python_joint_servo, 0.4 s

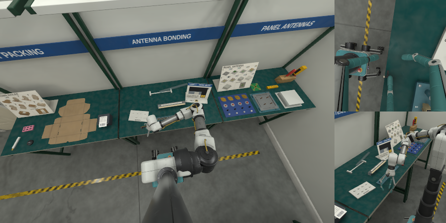R joints 66 18 -107 117 56 -68 127, 354 125 24, -3 21 -98, 93 -36 -11, 69, tips 0 -41 199, 35 21 199, -36 21 200. Torso joints 458. Base. Camera 38 -14 1160, 41 -6 -91, -16 -99 0
arm.servo_j([1.153, 0.322, -1.869, 2.039, 0.985, -1.181, 2.215])
arm.gripper.move(0.069)
arm.move_thumb(0.000, -0.041, 0.199)
arm.move_index(0.035, 0.021, 0.199)
arm.move_middle(-0.036, 0.021, 0.200)
torso.move(0.458)
base.move(0.000, 0.000, 0.000)

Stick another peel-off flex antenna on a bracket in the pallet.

arm.servo_j([1.162, 0.323, -1.888, 2.040, 0.989, -1.161, 2.183])
arm.gripper.move(0.070)
arm.move_index(0.036, 0.021, 0.200)
